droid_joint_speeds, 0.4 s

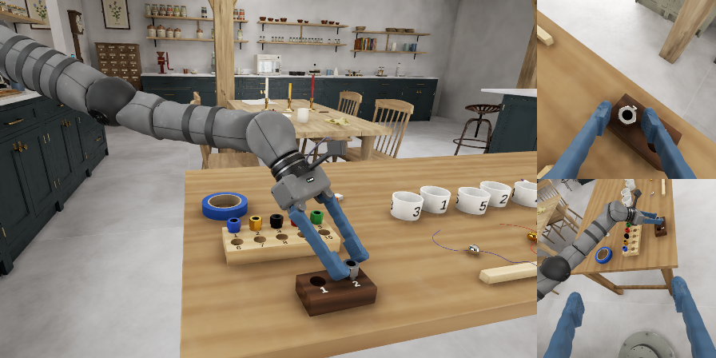R joints 69 49 -34 139 -124 101 19, 418 -88 388, 42 62 -66, 63 -73 -28, 124. L joints 62 9 -33 31 -139 54 -46, 857 160 55, 62 -37 -70, -51 -86 0, 44. Camera 823 -280 348, -20 91 -35, 97 22 2

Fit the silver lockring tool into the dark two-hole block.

[0.00, 0.00, 0.00, 0.00, 0.00, 0.00, 0.00, 0.00, 0.00, 0.00, 0.00, 0.00, 0.00, 0.00, 0.00, 0.96]
